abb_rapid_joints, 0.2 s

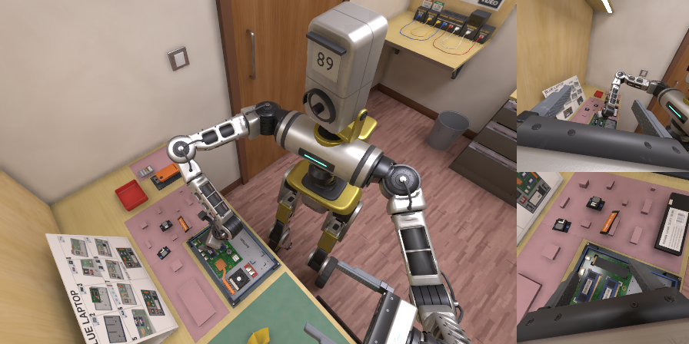R joints 91 30 -128 107 64 -88 -27, 403 -249 63, 16 -57 -81, -93 -37 8, 90. L joints 62 40 -7 86 -54 89 -38, 453 205 530, 5 -100 -7, -100 -4 -3, 110. Torso joints 460. Base. Camera 596 182 1020, -46 -38 -80, -61 79 -3
T_ROB_R: MoveAbsJ [90.8,29.6,-128.0,107.4,63.8,-88.1,-26.8], vmax, fine, tool0;
T_ROB_R: g_MoveTo 89.5;
T_ROB_L: MoveAbsJ [62.0,40.4,-7.5,85.6,-53.6,88.9,-38.0], vmax, fine, tool0;
T_ROB_L: g_MoveTo 110.0;
Set_torso [460.2];
Set_base [0.0,0.0,0.0];

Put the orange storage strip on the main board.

T_ROB_R: MoveAbsJ [91.0,38.2,-127.4,112.3,56.3,-85.0,-36.8], vmax, fine, tool0;
T_ROB_L: MoveAbsJ [62.3,40.4,-7.6,85.4,-53.6,88.9,-37.8], vmax, fine, tool0;
Set_torso [458.3];
